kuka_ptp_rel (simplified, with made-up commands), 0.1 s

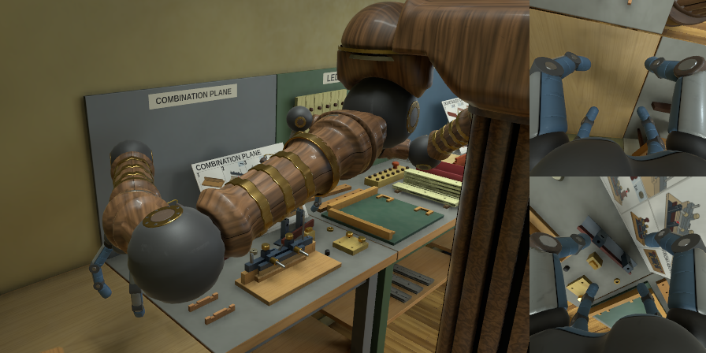R joints 30 53 -73 97 51 -106 125, 683 -70 120, 4 0 -100, 35 -94 1, 129, tips 0 -74 179, 75 0 179, 0 74 179, -75 0 179. L joints 107 78 -99 126 75 -90 81, 399 573 169, 0 0 -100, -47 -88 0, 129, tips 0 74 179, 74 0 178, 0 -74 179, -74 0 179. Torso joints 396. Base. Camera -450 874 728, 76 -55 -33, -58 -81 1

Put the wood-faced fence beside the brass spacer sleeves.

R: PTP_REL {A1 -0.64, A2 0.50, A3 -0.41, A4 -1.19, A5 0.72, A6 0.28, A7 0.47}
R: GRIP(129.4)
L: PTP_REL {A1 -0.01, A2 0.07, A3 0.11, A4 0.04, A5 0.12, A6 -0.06, A7 0.02}
L: GRIP(129.6)
SET_torso({t1 -1.1})
